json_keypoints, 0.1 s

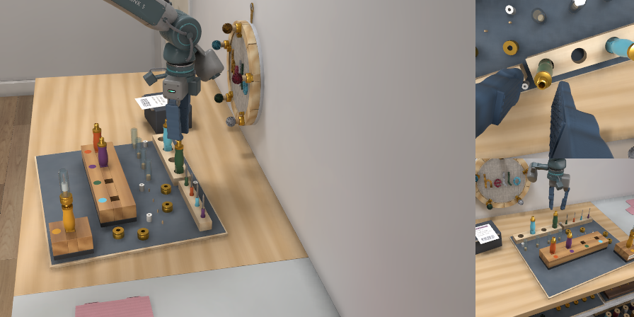R 646 299 142, 0 0 -100, 34 94 0, 33. Base. Camera 625 -999 822, 11 86 -51, 99 -10 4
{"arm": {"points": [645.8, 298.7, 262.3, 637.1, 273.8, 142.2, 655.4, 323.9, 142.4]}, "base": [0.0, 0.0, 0.000]}

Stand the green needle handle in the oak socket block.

{"arm": {"points": [646.1, 298.5, 253.8, 637.3, 273.6, 133.7, 655.7, 323.7, 133.8]}, "base": [0.0, 0.2, 0.000]}
